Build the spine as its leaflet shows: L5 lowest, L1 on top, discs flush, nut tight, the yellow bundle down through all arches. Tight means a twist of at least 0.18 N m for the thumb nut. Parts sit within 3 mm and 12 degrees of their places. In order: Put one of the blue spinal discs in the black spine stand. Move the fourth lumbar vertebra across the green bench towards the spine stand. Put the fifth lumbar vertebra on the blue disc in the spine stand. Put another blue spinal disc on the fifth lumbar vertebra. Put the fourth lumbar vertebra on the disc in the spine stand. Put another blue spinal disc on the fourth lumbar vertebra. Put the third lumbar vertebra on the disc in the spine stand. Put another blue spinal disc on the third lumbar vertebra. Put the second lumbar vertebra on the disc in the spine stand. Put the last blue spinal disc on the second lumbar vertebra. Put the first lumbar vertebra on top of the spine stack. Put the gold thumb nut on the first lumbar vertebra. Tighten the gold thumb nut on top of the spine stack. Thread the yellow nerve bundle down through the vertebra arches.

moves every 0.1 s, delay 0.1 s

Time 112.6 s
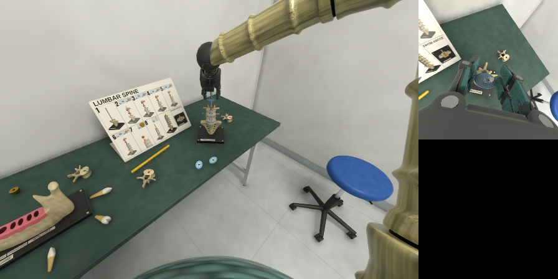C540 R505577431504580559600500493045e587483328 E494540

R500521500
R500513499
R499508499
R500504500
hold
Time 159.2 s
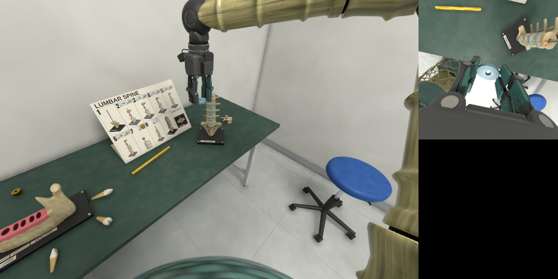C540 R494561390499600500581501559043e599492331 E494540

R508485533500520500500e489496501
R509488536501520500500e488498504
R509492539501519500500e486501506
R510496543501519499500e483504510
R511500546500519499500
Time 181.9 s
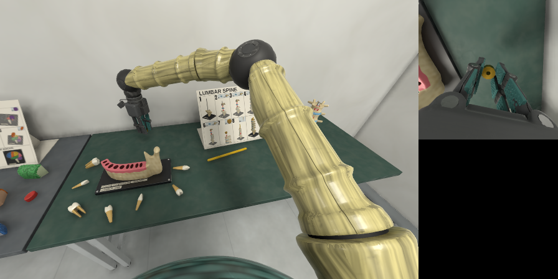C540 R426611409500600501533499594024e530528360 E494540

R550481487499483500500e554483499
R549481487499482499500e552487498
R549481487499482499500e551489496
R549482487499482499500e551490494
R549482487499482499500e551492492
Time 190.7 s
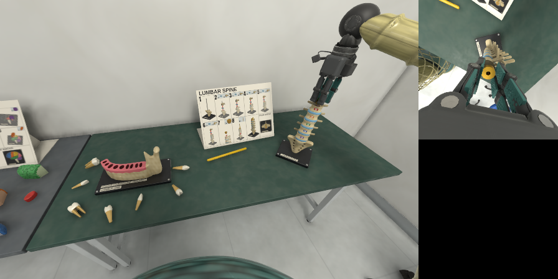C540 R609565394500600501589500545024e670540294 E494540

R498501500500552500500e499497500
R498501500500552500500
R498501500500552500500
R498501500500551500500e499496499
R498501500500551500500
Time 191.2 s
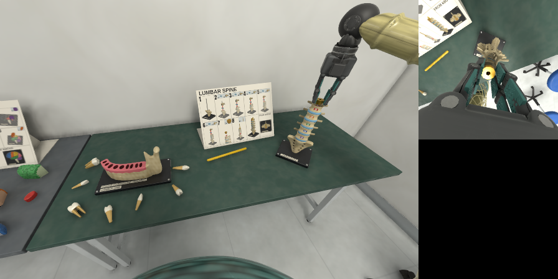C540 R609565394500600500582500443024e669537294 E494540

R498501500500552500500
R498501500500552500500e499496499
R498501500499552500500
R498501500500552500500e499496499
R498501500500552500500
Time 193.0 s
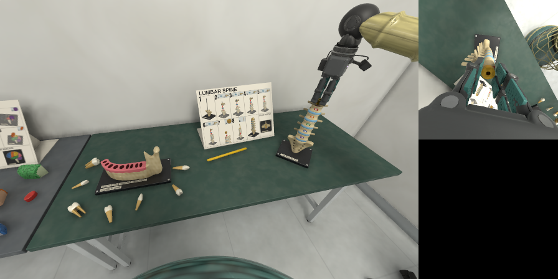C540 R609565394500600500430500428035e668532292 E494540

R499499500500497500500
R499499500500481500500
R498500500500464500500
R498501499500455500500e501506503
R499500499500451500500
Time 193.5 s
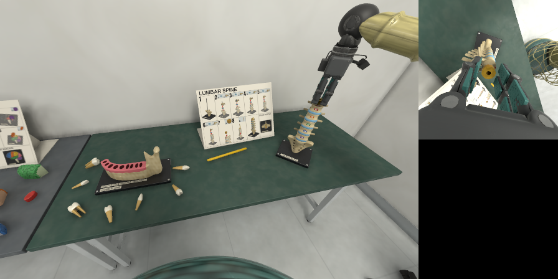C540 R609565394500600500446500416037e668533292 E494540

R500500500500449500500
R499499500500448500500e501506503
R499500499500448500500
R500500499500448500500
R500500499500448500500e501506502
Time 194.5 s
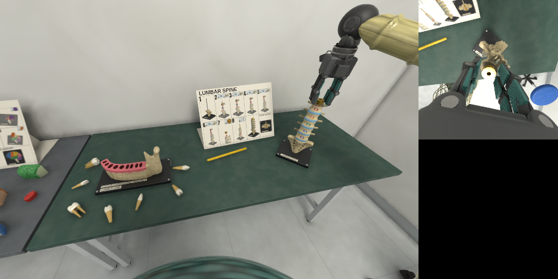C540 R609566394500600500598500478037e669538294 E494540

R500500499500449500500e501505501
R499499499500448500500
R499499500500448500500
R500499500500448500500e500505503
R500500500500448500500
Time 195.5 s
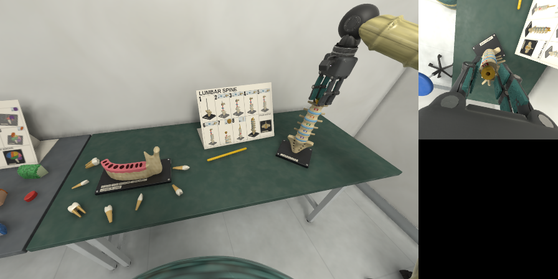C540 R609565394500600500474500597037e670543296 E494540

R499500500500448500500e500505503
R499499500500448500500
R500500500500448500500
R499499500500448500500
R498499499500448500500e500504502
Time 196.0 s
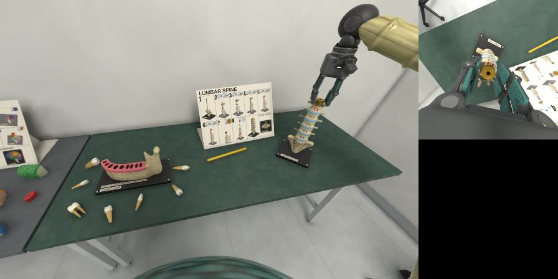C540 R609566394500600500405500532037e670544296 E494540

R499500500500455500500
R500500500500474500500
hold
hold
R499500500499501500462
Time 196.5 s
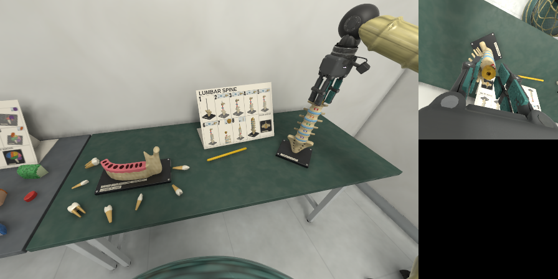C540 R609565394500600500404500471037e670545297 E494540

R499500500
R499500500500500500500
hold
R499499499500506500500
R499499499500526500500
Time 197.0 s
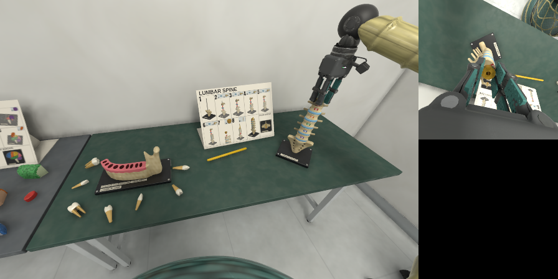C540 R609566394500600500404500471024e670545297 E494540

R499499499500544500500e501500498
R499499499500551500500
R499499499500552499500
R499499499500552499500e500498499
R499499499500552500500
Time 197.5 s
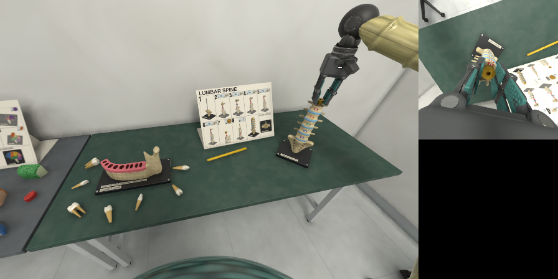C540 R609566394500600500406500535024e670544296 E494540

R499499499500552500500
R499499499500552499500
R498499499500552499500e500498499
R498499499500552500500
R498499499500552500500
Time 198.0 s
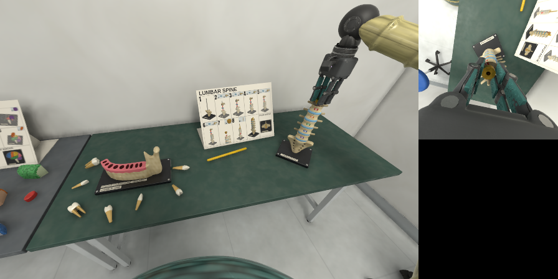C540 R610566394500600500477500597024e670542295 E494540

R498499499500552500500
R498499499500552500500e499498500
R498499500500552500500
R498499500500552500500
R498499500500552500500e500497499
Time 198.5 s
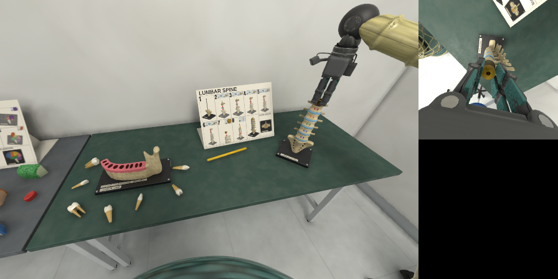C540 R609565394500600500575500567024e670540295 E494540

R498499500500552500500
R498499500500552500500
R498499500500552500500e499496499
R498499500500552500500
R498499501500552500500
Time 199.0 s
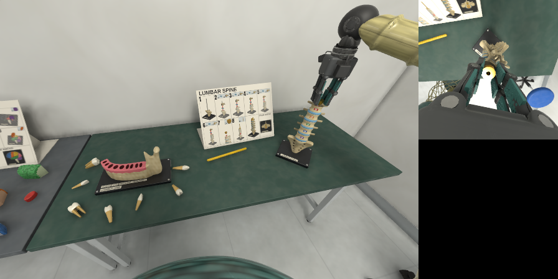C540 R609566394500600500599500485024e669538294 E494540

R498499501500552499500e499497500
R498499501500552499500
R499499501500552500500
R499499501500552500500
R499499500500552500500e499496499
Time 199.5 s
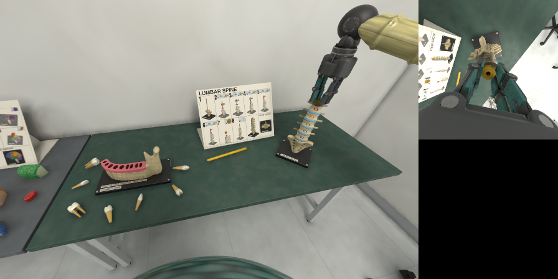C540 R609566394500600500533500406024e669536293 E494540

R499499500500552499500
R499499500500552499500
R499499500500551500500e499496499
R499499500500534500500
R499499500500513500500
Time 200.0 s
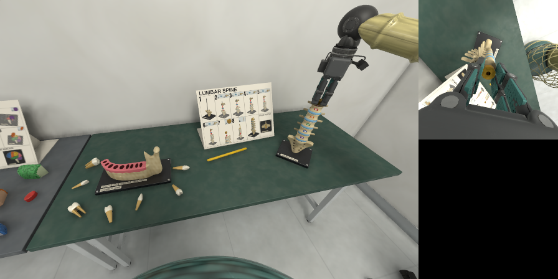C540 R609566394500600500441500420024e668533292 E494540

hold
hold
R499499500500500500513
hold
hold
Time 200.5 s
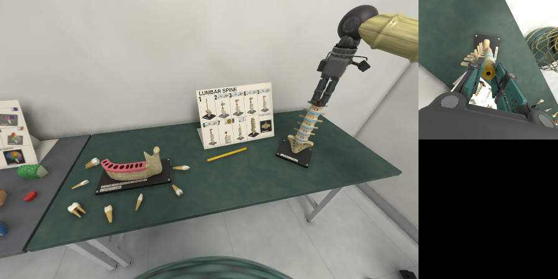C540 R609566394500600500432500427024e668533292 E494540

hold
R499500500500492500500
R499500500500472500500
R499499499500455500500e501506502
R499499499500449500500
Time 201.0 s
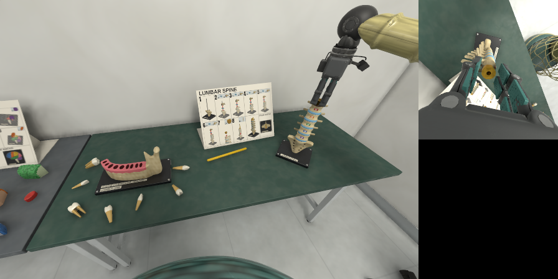C540 R609566394500600500446500416037e668533292 E494540

R499500500500448500500
R499500500500448500500e502507502
R499499499500448500500
R500500499500448500500
R499500499500448500500
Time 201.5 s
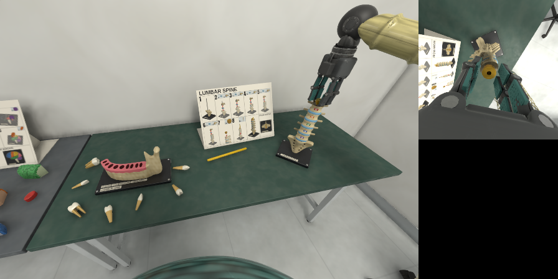C540 R609566394500600500540500408037e669536293 E494540

R499499499500448500500e501507503
R499499500500448500500
R500500500500449501500
R500499500500449500500
R499499499500448500500e501506502
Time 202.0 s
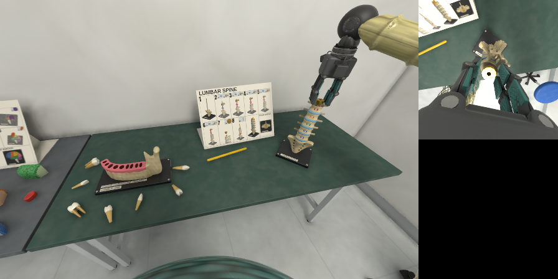C540 R609566394500600500598500482037e669538294 E494540

R499499499500448500500
R500500500500448500500
R500499500500448500500e500503502
R499499499500448500500
R499500500500448500500
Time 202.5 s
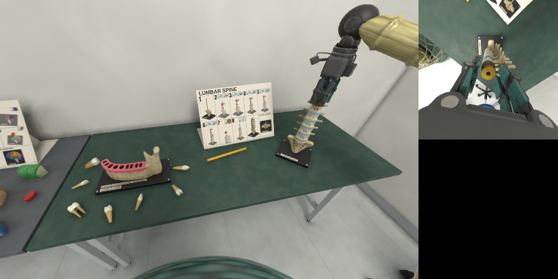C540 R609566394500600500570500571037e670540295 E494540

R500500500500448500500e501506502
R500500500500448500500
R499500500500448500500
R499499500500448500500
R499499499500448500500e500505503
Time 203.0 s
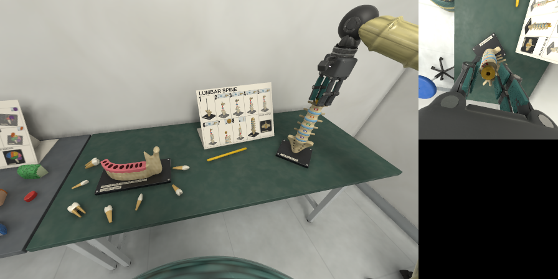C540 R609566394500600500480500598037e670542295 E494540

R500500500500448500500
R500500500500449500500
R499499500500449500500
R498499500500448500500e500505503
R499499500500448500500
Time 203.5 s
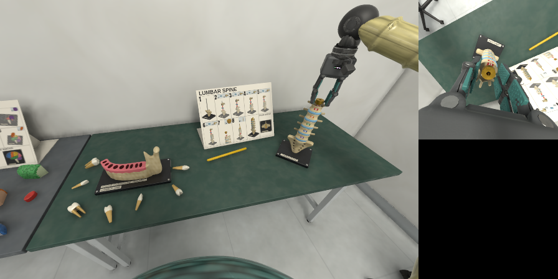C540 R609566394500600500408500538037e670544296 E494540

R500500500500450501500
R499499499500468501500
R499499499500488500500
R499500500
R499500500500500500462
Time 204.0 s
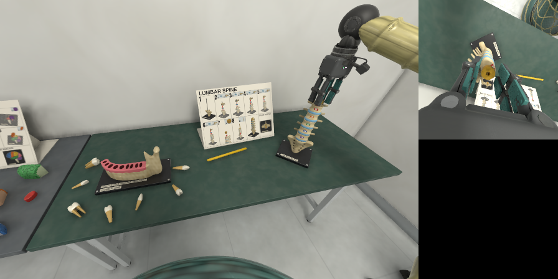C540 R609566394500600500404500471037e670545297 E494540

hold
hold
hold
R499499500500503500500
R499499500500520500500
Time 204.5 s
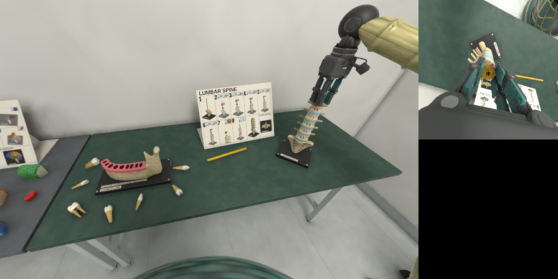C540 R609566394500600500404500471024e670545297 E494540

R499499500500540499500e500499500
R499499499500550499500
R499499499500552500500
R499499499500552500500
R499499499500552499500e499499501
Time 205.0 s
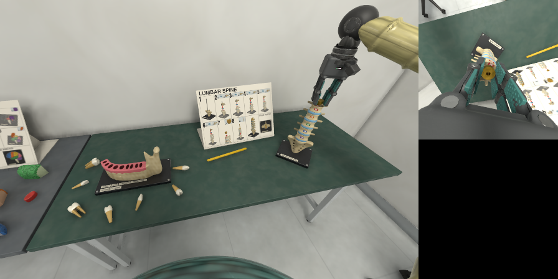C540 R609566394500600500408500539024e670544296 E494540

R499499499500552499500
R499499499500552500500
R499499499500552500500
R499499499499552500500e499497500
R499499499500552500500
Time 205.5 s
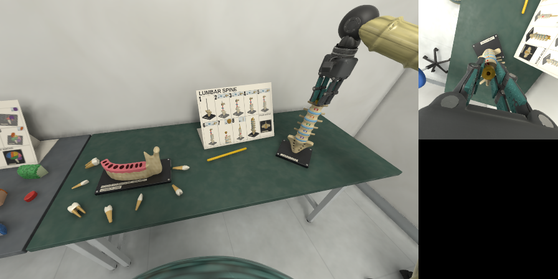C540 R609566394500600500481500598024e670543295 E494540

R498499499500552500500
R498499499500552500500e499497500
R498499499500551500500
R498499500500552500500
R498499500500552500500e499496500
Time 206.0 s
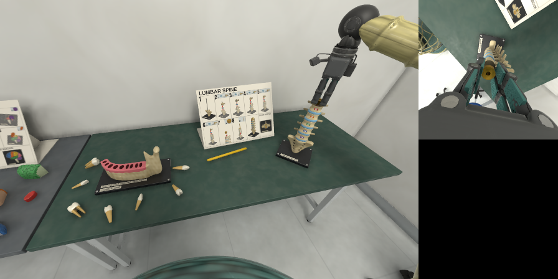C540 R609566394500600500571500571024e670541294 E494540

R498499500500552500500
R498499500500552500500
R498499500500552500500e499496499
R498499500500552500500
R498499500500552500500
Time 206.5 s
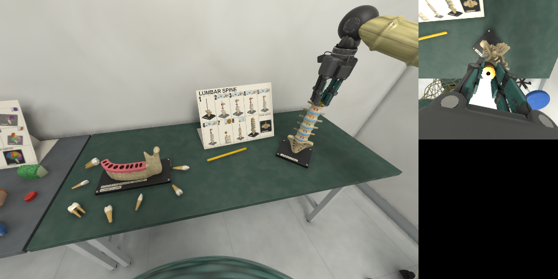C540 R609566394500600500600500491024e669539294 E494540

R498499500500552500500e499496499
R498499500500552500500
R498499500499552500500e499497500
R498499501499552500500
R498499501500552500500
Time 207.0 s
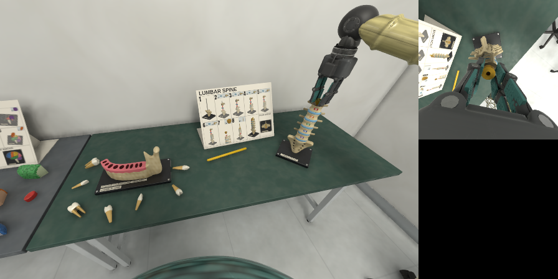C540 R609566394500600500539500408024e669536293 E494540

R498499500500552499500e498494499
R499499500500552499500
R499499500500552500500
R499499500500540500500e499497500
R498499500500519500500
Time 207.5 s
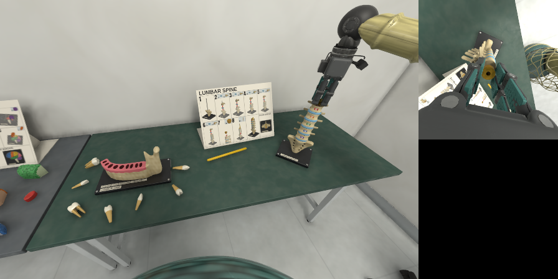C540 R609566394500600500453500411024e668533292 E494540

R498499500500505500500
hold
hold
R499499500500499500513
hold
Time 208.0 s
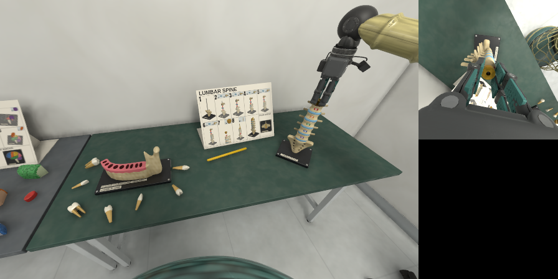C540 R609566394500600500431500427024e668533292 E494540

hold
hold
R499499500500488500500
R499499500500468500500
R499500499500453500500e501506503
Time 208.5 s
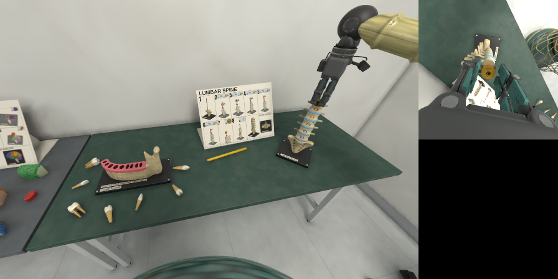C540 R609566394500600500437500423037e668533292 E494540

R499500499500448500500
R499500500500448500500
R499499500500448500500e501506502
R499499499500448500500
R500500499500449500500
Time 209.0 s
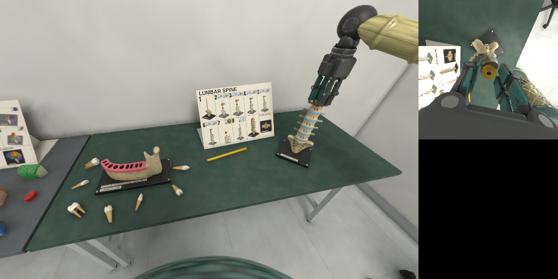C540 R609566394500600500525500403037e669535293 E494540

R500500499500449500500e501506503
R499499499499448500500
R499500500499448500500
R499499500500448501500e501505502
R499499499500448501500
